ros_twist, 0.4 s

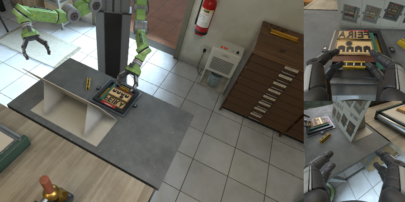R 505 -396 137, 69 40 -60, 51 -86 0, 104, tips 18 -60 147, 18 60 147, -18 59 147, -18 -60 147. L 644 108 47, 70 -41 -59, -50 -86 0, 74, tips 18 45 147, 18 -45 147, -18 -35 147, -18 35 147. Base. Camera 1597 84 1007, -66 14 -74, 6 99 14

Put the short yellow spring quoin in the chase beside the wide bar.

right_twist: {linear: {x: 0.000, y: 0.000, z: 0.000}, angular: {x: 0.00, y: 0.00, z: 0.00}}
right_gripper: {position: 0.104}
right_thumb: {thumb_x: 0.000, thumb_y: 0.000, thumb_z: 0.000}
right_index: {index_x: 0.000, index_y: 0.000, index_z: 0.000}
right_middle: {middle_x: 0.000, middle_y: 0.000, middle_z: 0.000}
right_ring: {ring_x: 0.000, ring_y: 0.000, ring_z: 0.000}
left_twist: {linear: {x: -0.001, y: 0.000, z: -0.003}, angular: {x: 0.00, y: 0.00, z: 0.00}}
left_gripper: {position: 0.074}
left_thumb: {thumb_x: 0.000, thumb_y: 0.000, thumb_z: 0.000}
left_index: {index_x: 0.000, index_y: 0.000, index_z: 0.000}
left_middle: {middle_x: 0.000, middle_y: -0.032, middle_z: 0.005}
left_ring: {ring_x: 0.000, ring_y: 0.032, ring_z: 0.005}
cmd_vel: {linear: {x: 0.000, y: 0.000}, angular: {z: 0.000}}
